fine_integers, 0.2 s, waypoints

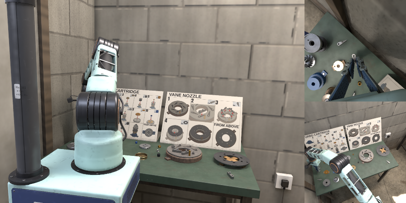R 569 300 56, -13 11 -99, 61 80 1, 10. Base. Camera -580 -229 452, 98 14 -17, 14 -99 4
56889,29968,5643,-9517,-28286,-924,1031,0,0,0

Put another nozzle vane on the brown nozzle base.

56190,27845,8643,-7651,-28820,-781,712,-22,-24,0
